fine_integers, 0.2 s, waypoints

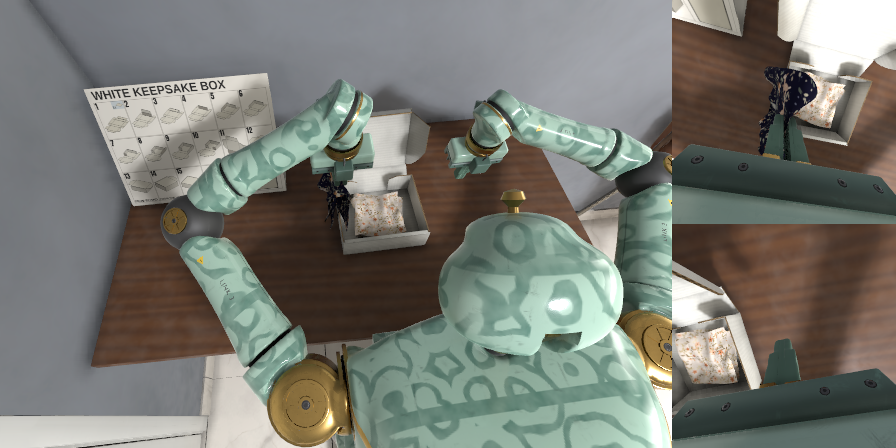R 572 -146 126, 17 0 -99, 0 -100 0, 0. L 529 145 211, 17 1 -99, -1 -100 -1, 4. Base. Camera 108 195 764, 50 -4 -87, -13 -99 -2
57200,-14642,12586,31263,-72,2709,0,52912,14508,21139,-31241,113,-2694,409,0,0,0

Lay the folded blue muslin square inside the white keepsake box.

57687,-16574,12351,31241,-90,2714,23,53747,12281,21087,-31267,114,-2758,39,1,2,0
